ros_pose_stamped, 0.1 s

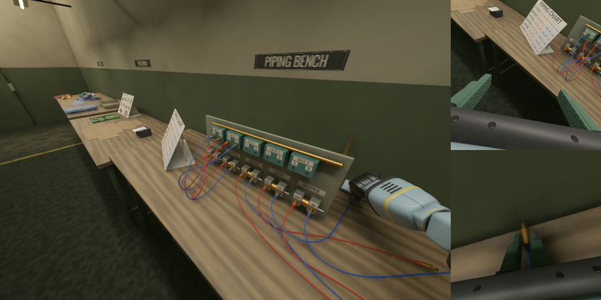R 675 -605 867, 45 -47 -76, -73 -69 -1, 15. L 360 516 1251, 83 -9 -55, -11 -99 0, 110. Base. Camera 168 0 1406, 87 0 -49, 0 -100 0
right_pose: {position: {x: 0.6754, y: -0.6051, z: 0.8672}, orientation: {x: 0.861, y: -0.372, z: 0.320, w: 0.133}}
right_gripper: {position: 0.0146}
left_pose: {position: {x: 0.3599, y: 0.5157, z: 1.2514}, orientation: {x: 0.878, y: -0.048, z: 0.475, w: 0.024}}
left_gripper: {position: 0.1100}
base: {forward: 0.0000, left: 0.0000, turn_left: 0.000}

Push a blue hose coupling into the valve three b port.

right_pose: {position: {x: 0.6634, y: -0.5951, z: 0.8842}, orientation: {x: 0.860, y: -0.372, z: 0.321, w: 0.134}}
right_gripper: {position: 0.0000}
left_pose: {position: {x: 0.3600, y: 0.5156, z: 1.2514}, orientation: {x: 0.878, y: -0.048, z: 0.475, w: 0.024}}
base: {forward: 0.0001, left: -0.0001, turn_left: 0.000}
